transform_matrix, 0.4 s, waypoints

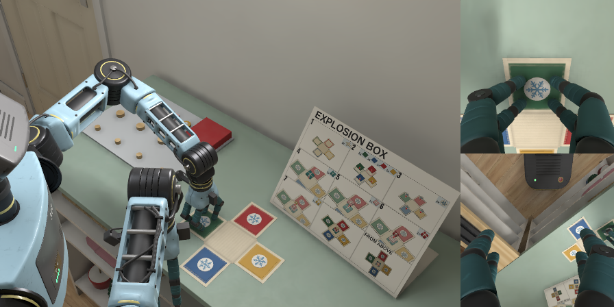R 333 -102 294, 0 0 -100, 0 100 0, 112, tips 19 -66 131, 19 66 131, -19 66 131, -19 -66 131. L 437 243 18, 0 0 -100, 77 64 0, 31, tips 19 24 131, 19 -23 130, -19 -23 131, -19 23 131. Base. Camera 366 -683 1121, 11 72 -68, 99 -15 0
right matrix: -1.000 0.000 -0.003 0.333 0.000 1.000 -0.001 -0.102 0.003 -0.001 -1.000 0.294; gripper: 0.112; thumb: 0.019 -0.066 0.131; index: 0.019 0.066 0.131; middle: -0.019 0.066 0.131; ring: -0.019 -0.066 0.131
left matrix: -0.642 0.767 0.004 0.437 0.767 0.642 0.001 0.243 -0.002 0.003 -1.000 0.018; gripper: 0.031; thumb: 0.019 0.024 0.131; index: 0.019 -0.023 0.130; middle: -0.019 -0.023 0.131; ring: -0.019 0.023 0.131
base: 0.000 0.000 0.000

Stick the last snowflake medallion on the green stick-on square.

right matrix: -1.000 0.000 -0.003 0.333 0.000 1.000 0.000 -0.102 0.003 0.000 -1.000 0.294
left matrix: -0.642 0.767 0.004 0.432 0.767 0.642 0.001 0.223 -0.002 0.003 -1.000 0.024; gripper: 0.032; thumb: 0.019 0.023 0.131; index: 0.019 -0.024 0.130; middle: -0.019 -0.025 0.131; ring: -0.019 0.024 0.131
